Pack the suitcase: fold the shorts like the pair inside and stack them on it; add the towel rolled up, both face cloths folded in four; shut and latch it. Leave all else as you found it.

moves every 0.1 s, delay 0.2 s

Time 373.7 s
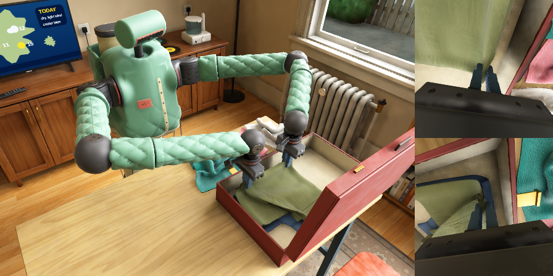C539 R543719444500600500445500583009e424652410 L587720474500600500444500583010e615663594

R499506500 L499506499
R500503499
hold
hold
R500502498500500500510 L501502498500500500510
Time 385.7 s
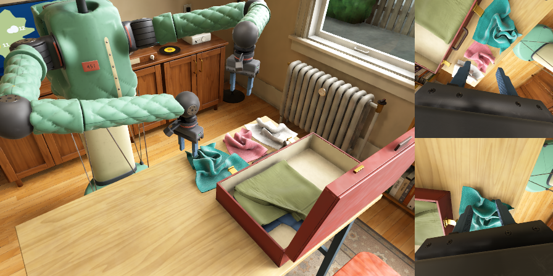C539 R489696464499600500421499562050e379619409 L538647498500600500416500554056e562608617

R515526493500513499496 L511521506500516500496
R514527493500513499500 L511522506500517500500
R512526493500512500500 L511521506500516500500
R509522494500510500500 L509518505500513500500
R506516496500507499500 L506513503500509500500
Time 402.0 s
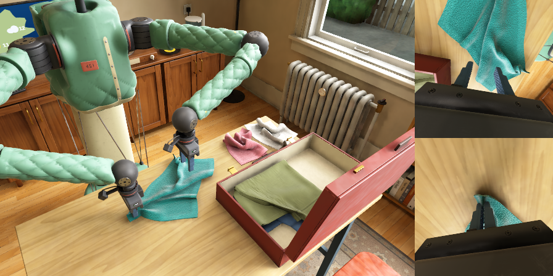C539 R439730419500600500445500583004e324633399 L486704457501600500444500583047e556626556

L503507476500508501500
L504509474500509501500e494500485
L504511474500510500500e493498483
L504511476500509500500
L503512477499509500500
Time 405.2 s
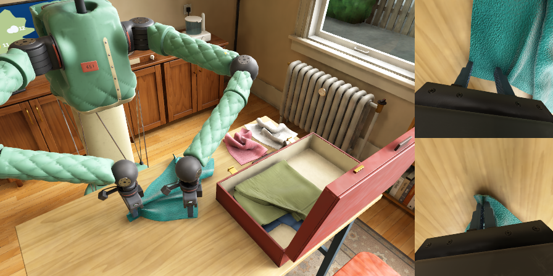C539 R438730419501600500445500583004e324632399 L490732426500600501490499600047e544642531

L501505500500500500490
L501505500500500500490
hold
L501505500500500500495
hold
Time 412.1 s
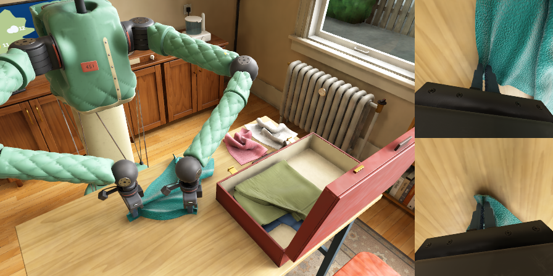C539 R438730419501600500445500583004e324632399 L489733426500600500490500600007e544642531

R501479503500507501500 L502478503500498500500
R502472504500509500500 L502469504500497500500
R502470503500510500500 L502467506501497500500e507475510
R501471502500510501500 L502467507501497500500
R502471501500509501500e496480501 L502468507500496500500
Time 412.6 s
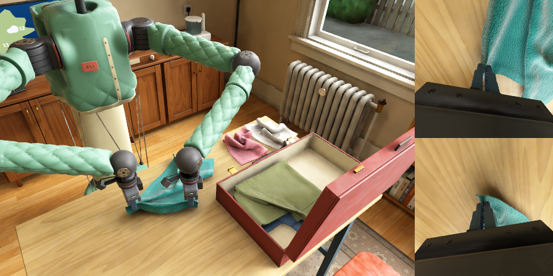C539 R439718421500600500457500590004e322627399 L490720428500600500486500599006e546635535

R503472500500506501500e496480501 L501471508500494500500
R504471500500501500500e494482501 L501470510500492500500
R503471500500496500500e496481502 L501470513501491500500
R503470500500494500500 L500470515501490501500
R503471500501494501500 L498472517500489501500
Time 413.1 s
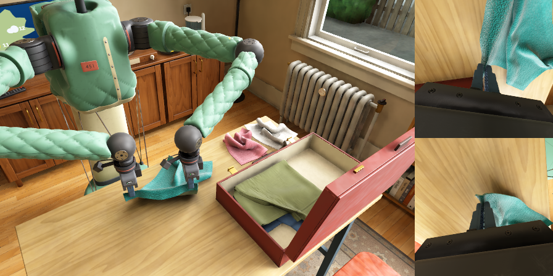C539 R440701422500600500462500592004e321618399 L490701434501600500474500597006e550625541

R504471499501494501500 L499471518500489500500
R504473499500494500500 L497473519501490500500e507480519
R504472499500493500500 L496472519501490500500e506480518
R504472499500493500500 L494473518500490500500e505481517
R504473498500493500500 L493473517500489500500e504481516
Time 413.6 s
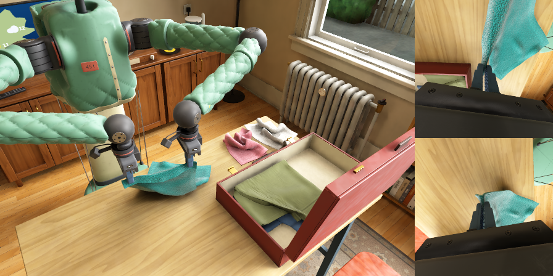C539 R441684422500600500451500587004e320610400 L489685444500600500456500590006e553617549

R505472498500492500500 L493473517501489500500e504481516
R505472498501489501500 L491472516501488501500e502481513
R505472497500486501500 L489472515500485501500
R506473497500485500500 L488473515500485500500
R507472497500484500500 L486472515501485500500
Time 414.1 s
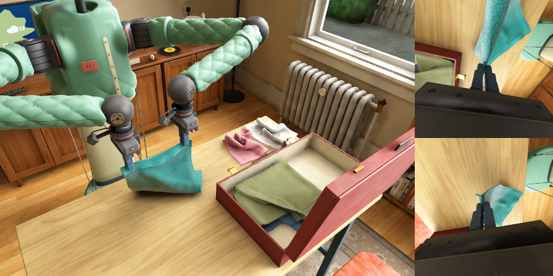C539 R443668421499600500436500577004e321604401 L484669454500600500436500577006e555608556

R508472496500484500500 L485472515501485500500
R508473496500485500500e502485504 L485473514501485500500e498477508
R507475496501485500500e502485504 L485473513500485500500e497476508
R508475496500485500500 L484474513500485500500e497478507
R508474496500485500500 L484475513500485501500e496479506
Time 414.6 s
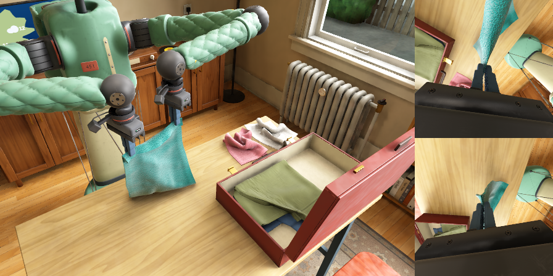C539 R447652420500600500417499555004e324598403 L475653463500600500417500556006e554599559

R508476497500484500500 L485476512501485501500e496479506
R509478497500484500500 L486478510501484500500e495479504
R509479498500485500500 L485479508500485500500e494479503
R509478498500485500500 L483478507500485500500e493477502
R509479499500485500500 L482479506501485500500e492477500
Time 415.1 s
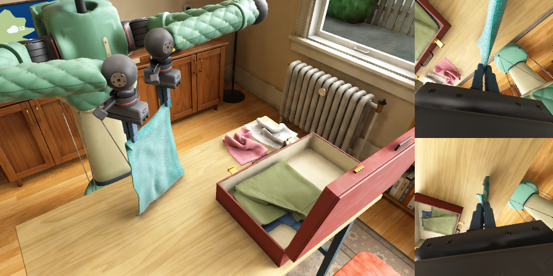C539 R451638418500600500404500529004e328593404 L467639469500600500404500529006e551589560

R510479499500484500500 L482479505500485500500
R511481500500484500500 L481480504500485501500
R510483500500485500500 L481482502501485501500
R510484501500485500500 L482484500501485500500
R509486501500485500500 L482485499500485500500
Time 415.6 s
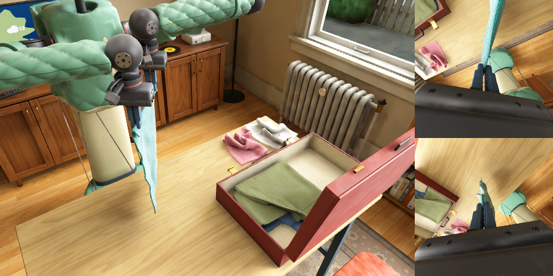C539 R456626419500600500400500501004e334590405 L456627472500600500400500501006e546578558

R509488501500485500500 L482488498500485500500e487477496
R509489502500485500500 L482489496500485500500e486476495
R508490502500485501500 L482490495500486500500e486478494
R507491502500485500500 L483491494500485500500e486479494
R508492503500484500500 L482492493500485500500e485480492
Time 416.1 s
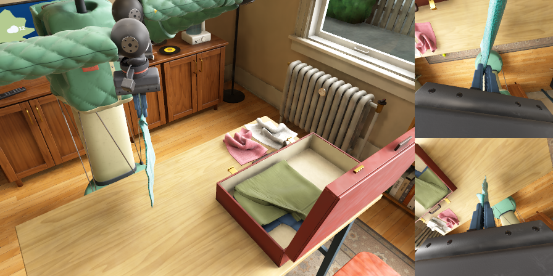C539 R460619420499600500404500473004e340588406 L446619471500600500404500473006e539568554

R508494503500484500500 L481493492500485501500e484480492
R507495502500485500500 L482494491500486501500
R506497501500488500500 L486496491500488500500
R505498501500491500500 L489498493500491500500
R503500501 L495500496
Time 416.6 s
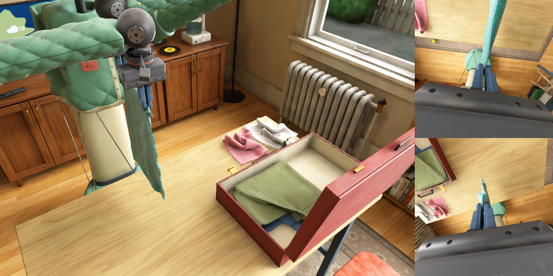C539 R464614422500600500415500448004e344588406 L436615468500600500415500448006e532560548

hold
hold
hold
hold
hold
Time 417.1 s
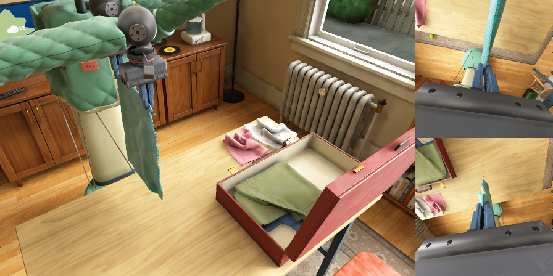C539 R464614423500600500417500445004e345588406 L434615467500600500417500445006e530559547

hold
R502502499
hold
hold
hold
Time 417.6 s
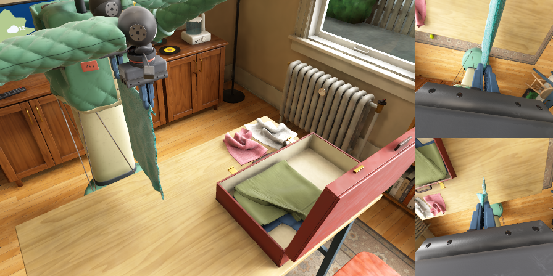C539 R464614423500600500417500445004e345588406 L434615467500600500417500445006e530559547

hold
hold
hold
hold
hold
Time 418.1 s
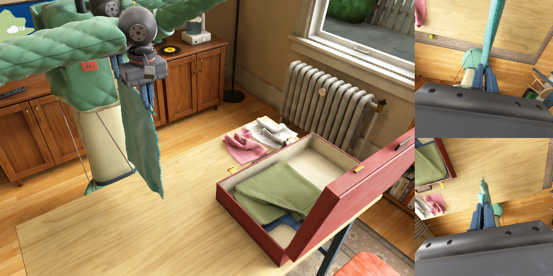C539 R464614423500600500417500445004e345588406 L434615467500600500417500445006e530559547

hold
hold
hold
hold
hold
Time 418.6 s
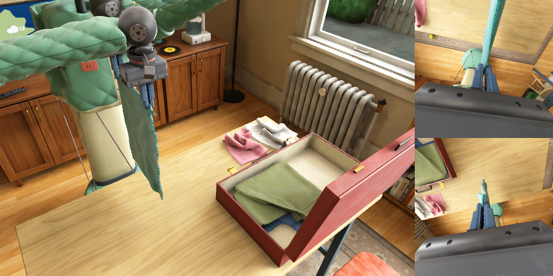C539 R464614423500600500417500445004e345588406 L434615467500600500417500445006e530559547

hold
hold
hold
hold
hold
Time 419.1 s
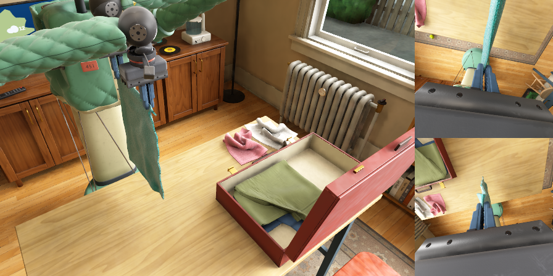C539 R464614423500600500417500445004e345588406 L434615467500600500417500445006e530559547

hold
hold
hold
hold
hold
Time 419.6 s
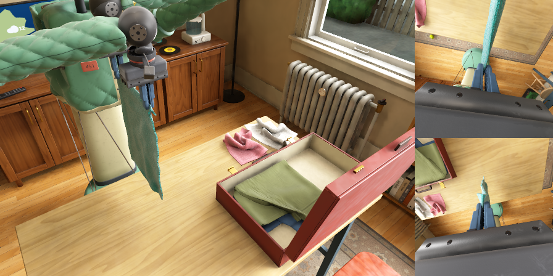C539 R464614423500600500417500445004e345588406 L434615467500600500417500445006e530559547

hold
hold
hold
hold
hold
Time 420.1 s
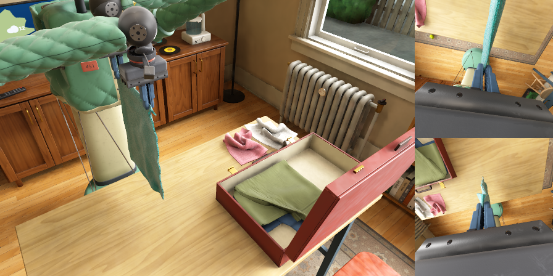C539 R464614423500600500417500445004e345588406 L434615467500600500417500445006e530559547

R500501498 L500501498
R495502495500499501500 L495502495
R489502490 L488502491500499501500
R480503484499499501500e476496499 L480502485
R474503481 L474503481499500501500
R471503479499500502500 L471503479499500502500e479491479
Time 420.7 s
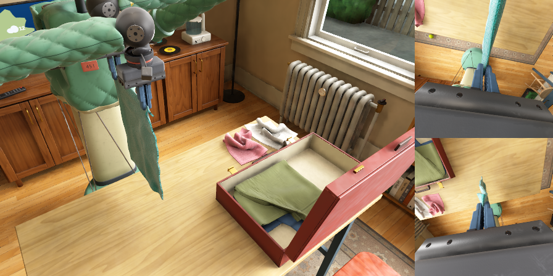C539 R461614420499600500417499444004e340588406 L431615464499600500417499444006e527558542

R471504479 L471504480499500502500e479491479
R473505480499499502500e467487503 L473504480499500502500e479493479
R475505481499499502500e467483506 L475505481499500502500e480495479
R475504482498500502500e469492503 L475505482498500502500e480495481
R474506481498500502500e469501501 L474505481498500502500e478495480
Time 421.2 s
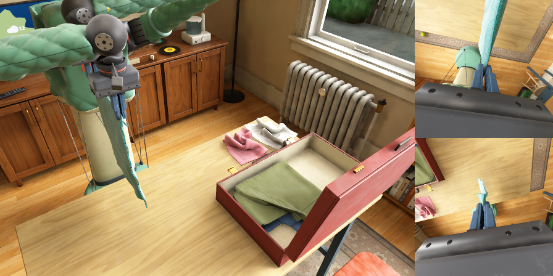C539 R445616409497600498417496444004e324586406 L415616454497600499417497444006e516557528

R474507480499499502500e470503501 L474505480499500502500e477496480
R474507479499499502500 L474506480499500502500
R474507480499500502500 L474506480498499502500
R474507480499500502500 L473507481498499502500
R472507479499500503500 L472508480499500502500e474498479
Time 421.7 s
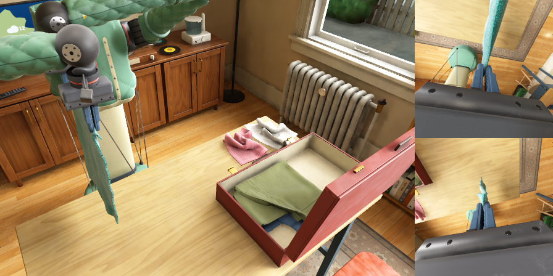C539 R429618399494600496418492444004e311589406 L399619443494600496417493444006e505557516

R470508478498500503500 L470508478499500503500e471498478
R468510476 L468510476498500503500e469500477
R468512476498499502500 L468511476e468502478
R469513476498500503500 L469513477498500502500e468503478
R473513480498500503500 L472514480498500503500e472504481
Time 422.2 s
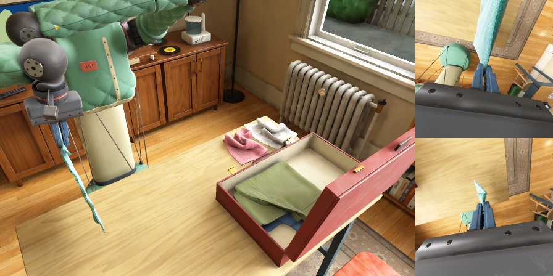C539 R411623387491599494418489444004e296594407 L382623432490599494418488444006e490560503

R479514483498500503500 L478515483498500503500e477504484
R485516488499500503500 L485516488498500502500
R493519493499500503500 L493519493498500502500
R500523499498500503500 L501523499498500503500
R509528504498500503500e496505500 L510528505498500503500
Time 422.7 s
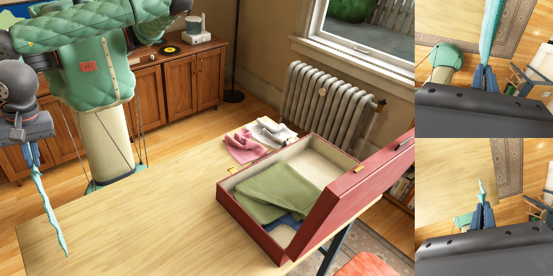C539 R398630378486599491418484445004e288598408 L368630423487599491418484445006e482565496

R516531509498500503500e501503499 L516530509499500503500
R519529511 L519528512499500503500
R520524512498499502500 L520524513499500502500e515501508
R521521514 L521521514499500501500
R523520515499500501500 L523520515499500502500
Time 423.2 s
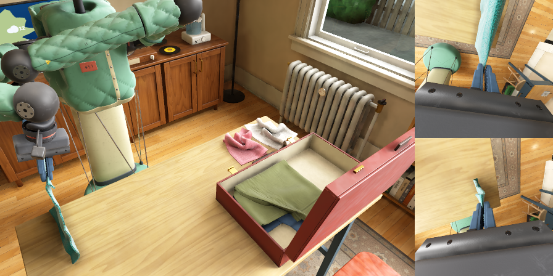C539 R404644382482598488419479445004e294601406 L375645427482598488419478445006e493571498

R525520515499500502500 L525520516499500502500
R526520516499500502500 L525519516e519501514
R525519516499500502500e517499497 L525519516499500501500e518500514
R523520515499500502500e517499498 L523520515499500502500e519502514
R523521514499500502500e517501497 L522521515e518504513
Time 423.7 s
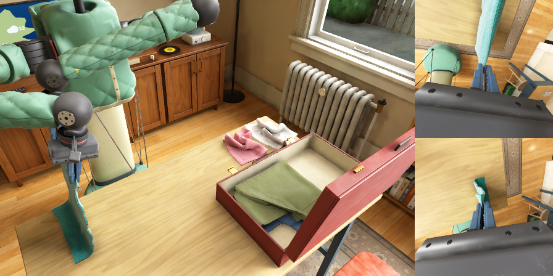C539 R417655391479597486420475446004e307603403 L387655435480597486420475446006e506575505

R523524514499500502500e518503497 L522522515500500502500e518506513
R522523513 L523522514499500502500e519506514
R522522514498500502500 L522523514499500502500e518506514
R522522514 L522523514499500502500e517506514
R522523514499500502500 L522522514
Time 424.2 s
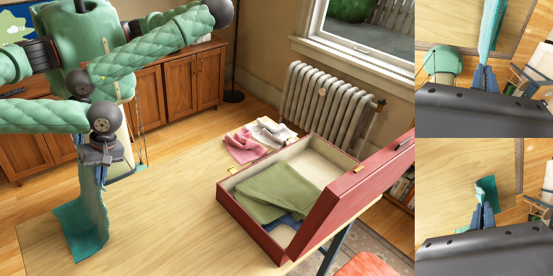C539 R429666399476596485420472446004e321605401 L399666444476596484421472446006e518580513

R522524514499499502500 L522523514499500502500
R522524513498500502500 L521524514
R522523513498500502500 L522523514499500502500
R522522514 L522522514e517507518
R522522514499500501500 L522522515500500501500e516506518
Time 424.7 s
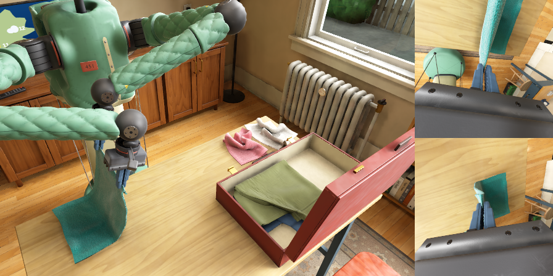C539 R440678407473595482422468447004e335610400 L410679451474595482422468447006e530588521

R523522514499500501500 L522522515500500501500e517508519
R523522514 L522522514e515506518
R523523514 L523522514
R523523514 L523522515
R523522515 L523522515
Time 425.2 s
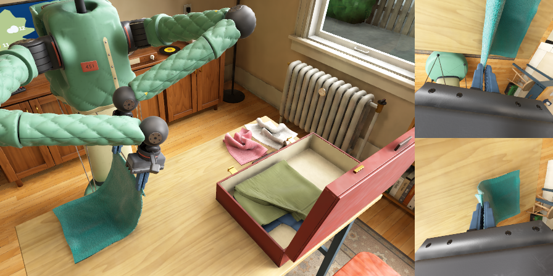C539 R452690415472594481422466447004e350616401 L422690459472594481422466447006e539594531

R523522515 L523522515
R523522515 L523522515500500500500e513507521
R523522514e525505506 L522521515e513506522
R523521514 L522521515e514507523
R523520515500500499500 L523520515501500499500e512506522
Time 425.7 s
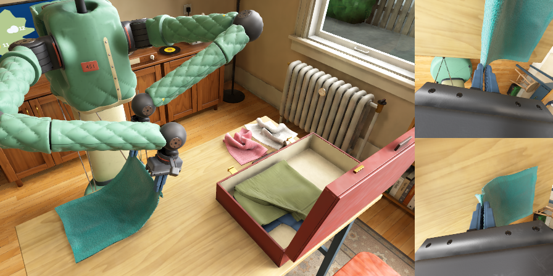C539 R465701423472594481422466447004e365622404 L435701468472594481422466447006e547601542

R524521515501500498500 L524520515502500498500e509504520
R524520515503500496500 L524520516503500496500
R525519515504500494500 L525519516504500494500
R526520516505500493500 L526519516505500493500
R524519515504500493500 L524518516505500493500e503495509
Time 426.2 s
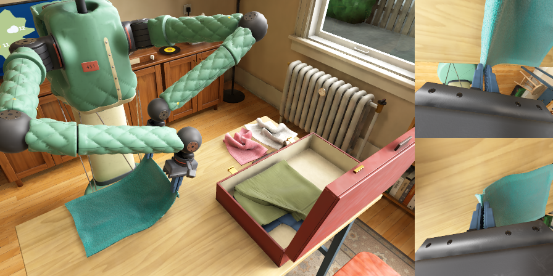C539 R478711432476596484421471447004e376630407 L448712477476596484421471446006e552605552

R520515513504500494500 L520515513504500494500e503496509
R515510509503499495500 L514510509503500496500e505505511
R508507504 L508506504e504506509
L502502500e502501505
hold
